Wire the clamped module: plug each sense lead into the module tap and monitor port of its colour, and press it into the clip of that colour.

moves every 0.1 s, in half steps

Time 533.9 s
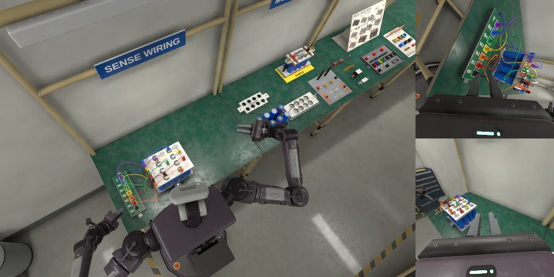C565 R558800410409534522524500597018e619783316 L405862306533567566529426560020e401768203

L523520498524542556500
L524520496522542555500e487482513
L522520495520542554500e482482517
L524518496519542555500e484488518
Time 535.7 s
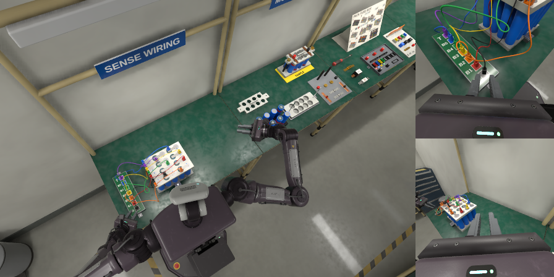C565 R558800410408534522524500597018e619783316 L418875307516570570598500478020e389767216

L502514516
L502518518
L505518518
L504518517
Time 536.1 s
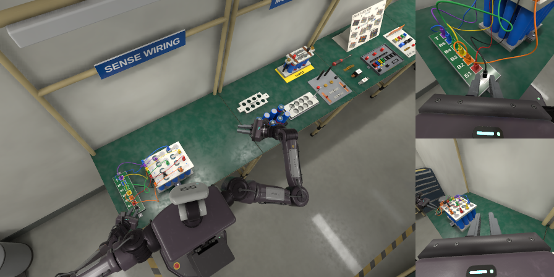C565 R558800410409534522524500597018e619783316 L419879311516570570598500478020e386771221

L505514515502502501500
L502508508
L502502501
hold
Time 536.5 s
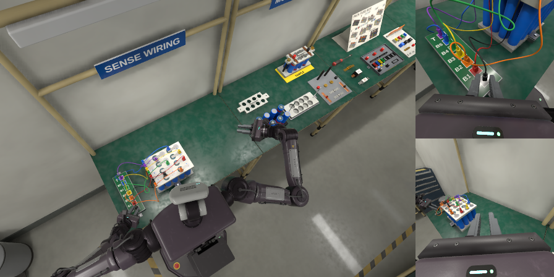C565 R558800410409534522524500597018e619783316 L419881314516569570597500477020e384773225

L501498498500500500480
hold
hold
hold
L499500497
